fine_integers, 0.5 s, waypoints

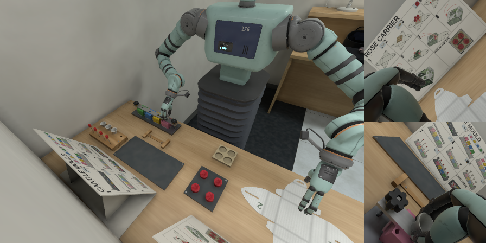R 297 -238 869, 9 -4 -100, 100 -3 9, 12, tips 13 26 104, 20 51 105, 5 51 105. L 450 400 982, 0 0 -100, -100 0 0, 81, tips 13 10 103, 18 -89 104, 3 -89 105. Base. Camera 813 236 1467, -60 -43 -67, -56 83 -3
29673,-23760,86871,21906,21261,553,1183,1290,2619,10393,2004,5064,10503,527,5061,10462,44960,40043,98158,22202,-22199,-14,8060,1269,1028,10333,1783,-8898,10428,340,-8947,10526,0,0,0

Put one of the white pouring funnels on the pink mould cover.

29696,-23711,86558,21906,21275,567,1650,1268,2334,10405,2045,5367,10505,540,5365,10464,44942,40040,98173,22205,-22202,-39,8060,1267,1024,10334,1784,-8896,10429,340,-8945,10527,1,-3,1
